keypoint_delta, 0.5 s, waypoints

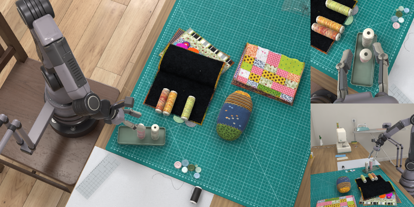R -53 1431 569, 68 73 5, 27 -19 -94, 37. Camera 1550, 0 92 40, 100 0 0

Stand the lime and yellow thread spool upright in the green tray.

R562471558457536449477511465
